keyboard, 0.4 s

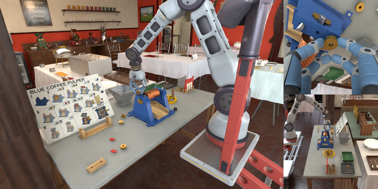R -29 368 969, 6 97 25, -97 0 26, 22, tips 19 -18 146, 18 19 147, -18 8 143, -18 -7 143. Base. Camera 550, -1 38 92, 100 3 0

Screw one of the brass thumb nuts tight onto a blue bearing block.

> d9 s10 e51 x15 thumb 0 -1 0 index 0 3 1 middle 0 2 1 ring 0 -1 0
